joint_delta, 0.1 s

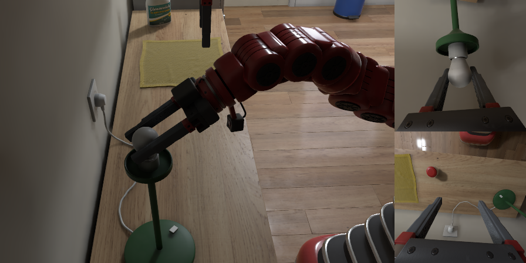R joints 50 35 -32 5 15 -38 19, 653 -170 370, 0 0 -100, 0 100 0, 80. L joints 9 12 -24 24 -53 -23 2, 786 169 352, 83 24 -50, -27 96 1, 43. Torso joints 805. Camera 710 606 785, -4 -73 -68, -100 5 0

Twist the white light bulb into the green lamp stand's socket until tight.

R494501503499501501499500 L521495492501534503453490
